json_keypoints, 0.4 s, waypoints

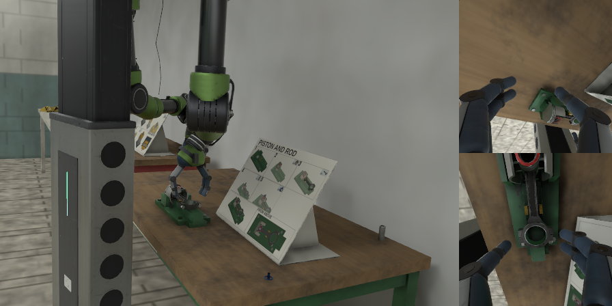R 229 35 92, 0 0 -100, 97 -26 0, 77, tips 0 -48 145, 12 46 146, -12 47 146. L 416 260 134, -11 -15 -98, 11 -99 13, 62, tips 0 40 146, 12 -39 147, -12 -39 147. Base. Camera -572 -1014 451, 67 73 -17, 74 -67 6
{"right": {"points": [228.7, 34.9, 212.3, 181.9, 47.3, 92.2, 275.7, 22.2, 92.3], "thumb": [0.0, -47.7, 145.3], "index": [11.5, 46.0, 146.3], "middle": [-11.5, 46.9, 146.1]}, "left": {"points": [428.5, 277.3, 252.3, 420.0, 219.7, 139.7, 411.3, 300.1, 128.8], "thumb": [0.0, 40.0, 145.8], "index": [11.5, -38.7, 146.7], "middle": [-11.5, -38.8, 146.9]}, "base": [0.0, 0.0, 0.000]}

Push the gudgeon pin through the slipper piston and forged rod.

{"right": {"points": [282.4, 63.0, 240.2, 249.5, 74.0, 120.7, 306.1, 40.0, 120.3], "thumb": [0.0, -30.9, 145.3], "index": [11.5, 29.4, 146.3], "middle": [-11.5, 30.1, 146.1]}, "left": {"points": [428.5, 277.0, 252.4, 419.9, 219.1, 139.8, 411.2, 300.2, 128.9], "thumb": [0.0, 39.9, 145.9], "index": [11.5, -39.1, 146.8], "middle": [-11.5, -39.7, 146.9]}, "base": [0.0, 0.0, -0.001]}
